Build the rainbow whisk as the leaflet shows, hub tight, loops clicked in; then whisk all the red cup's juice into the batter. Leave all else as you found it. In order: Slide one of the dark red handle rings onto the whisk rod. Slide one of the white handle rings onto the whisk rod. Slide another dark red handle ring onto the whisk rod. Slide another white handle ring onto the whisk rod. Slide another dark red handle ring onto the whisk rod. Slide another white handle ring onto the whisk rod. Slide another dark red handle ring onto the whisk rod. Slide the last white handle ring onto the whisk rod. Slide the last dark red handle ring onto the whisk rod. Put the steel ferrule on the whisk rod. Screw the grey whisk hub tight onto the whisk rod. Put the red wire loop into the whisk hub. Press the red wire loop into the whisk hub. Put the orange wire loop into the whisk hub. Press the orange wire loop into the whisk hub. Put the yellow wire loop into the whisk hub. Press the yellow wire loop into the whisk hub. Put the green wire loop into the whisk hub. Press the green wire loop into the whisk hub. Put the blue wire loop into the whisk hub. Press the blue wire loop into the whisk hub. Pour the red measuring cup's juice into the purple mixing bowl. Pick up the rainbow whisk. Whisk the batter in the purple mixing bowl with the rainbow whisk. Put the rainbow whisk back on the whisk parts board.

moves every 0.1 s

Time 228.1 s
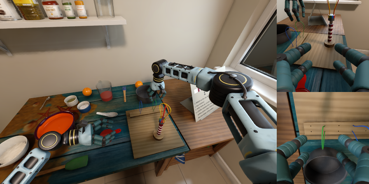C540 R530617377500600500402500478053t519465631i519535631m481535631r481465631e572551314 L468612315590526535536500407040t518528631i519472631m481472631r481528631e396606223

hold
hold
R501507499499500503500t500505500i500495500m500495500r500505500e500502499
R502514499498499506500
R503518499498499507500t500505500i500495500m500495500r500505500
R502516499t500505500i500494500m500495500r500505500
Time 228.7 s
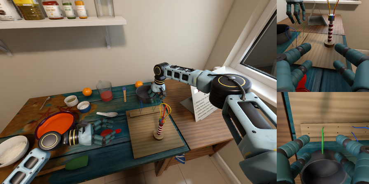C540 R530622377494600498403494478044t519470631i519530631m481530631r481470631e572553314 L468612316590526535536500407040t518528631i519472631m481472631r481528631e396606223

R501511499500500503500t500505500i500494500m500495500r500505500
Rt500505500i500494500m500494500r500505500
Rt500506500i500494500m500494500r500505500
Rt500506500i500494500m500494500r500505500
Rt500506500i500494500m500494500r500505500
